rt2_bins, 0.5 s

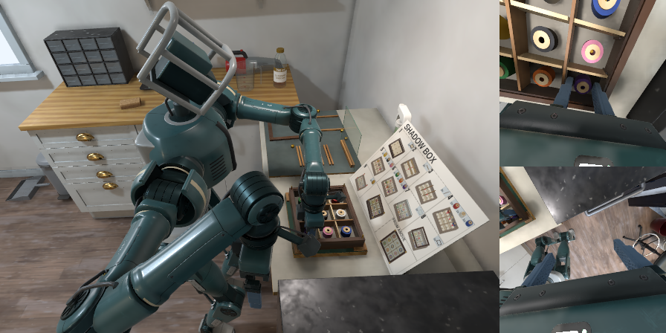R 300 -379 309, 0 1 -100, 0 -100 -1, 110. L 406 -88 56, 0 0 -100, 19 -98 1, 36. Base. Camera 355 -660 834, -16 73 -67, 98 17 -5

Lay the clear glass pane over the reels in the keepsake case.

0 128 128 128 128 128 128 0 128 128 189 128 128 128 171 128 128 128
